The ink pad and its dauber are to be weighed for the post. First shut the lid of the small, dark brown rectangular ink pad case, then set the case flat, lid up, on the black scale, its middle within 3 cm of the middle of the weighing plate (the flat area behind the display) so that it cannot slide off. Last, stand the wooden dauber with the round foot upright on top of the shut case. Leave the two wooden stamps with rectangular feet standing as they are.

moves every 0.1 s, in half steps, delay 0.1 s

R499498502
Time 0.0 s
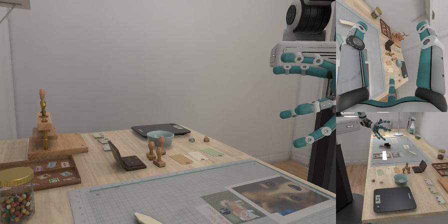C511 R562517380405525520519493598158t500410647i585472647m553573647r447573647l415472647e621411414

R492500506494504498500
R480500508485508495500
R466502512474516491500
R453502514463526485500
R442504516453538484500
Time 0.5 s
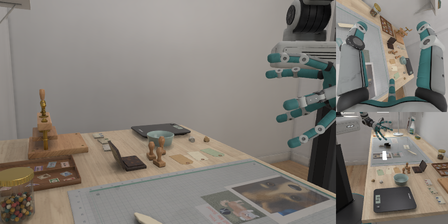C511 R557518382409533525528505596158t500410647i585472647m553573647r447573647l415472647e618409416

R432504519448546484500
R430504520446550484500
R430504520446552486500
R432504521446554490500
R431504523448554493500
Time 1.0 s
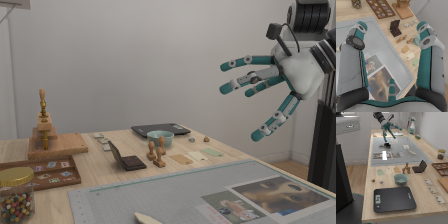C511 R537521387433563539572541556158t500410647i586472647m553573647r447573647l415472647e600402424

R431504523449554493500
R431506523449556495500
R429506522450556498500
R429506522450556498500
R430506525452556498500
